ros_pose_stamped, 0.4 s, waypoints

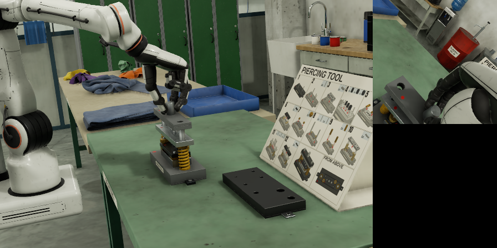R 459 -201 192, 7 3 -100, 96 28 8, 13, tips 22 49 176, 35 83 178, 9 84 178, -14 60 80, -31 59 72. Base. Camera 129 -1501 469, 27 93 -24, 95 -30 -9
pose: {position: {x: 0.4589, y: -0.2011, z: 0.1917}, orientation: {x: 0.597, y: 0.801, z: 0.032, w: 0.021}}
gripper: {position: 0.0134}
thumb: {thumb_x: 0.0216, thumb_y: 0.0488, thumb_z: 0.1764}
index: {index_x: 0.0352, index_y: 0.0832, index_z: 0.1782}
middle: {middle_x: 0.0090, middle_y: 0.0838, middle_z: 0.1776}
ring: {ring_x: -0.0141, ring_y: 0.0601, ring_z: 0.0797}
little: {little_x: -0.0310, little_y: 0.0595, little_z: 0.0720}
base: {forward: 0.0000, left: 0.0000, turn_left: 0.000}

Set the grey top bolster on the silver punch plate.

pose: {position: {x: 0.4589, y: -0.2015, z: 0.1871}, orientation: {x: 0.597, y: 0.801, z: 0.032, w: 0.022}}
gripper: {position: 0.0001}
thumb: {thumb_x: 0.0249, thumb_y: 0.0808, thumb_z: 0.1640}
index: {index_x: 0.0309, index_y: 0.0668, index_z: 0.1719}
middle: {middle_x: 0.0077, middle_y: 0.0690, middle_z: 0.1705}
ring: {ring_x: -0.0143, ring_y: 0.0605, ring_z: 0.0796}
little: {little_x: -0.0304, little_y: 0.0594, little_z: 0.0718}
base: {forward: 0.0000, left: 0.0001, turn_left: 0.000}
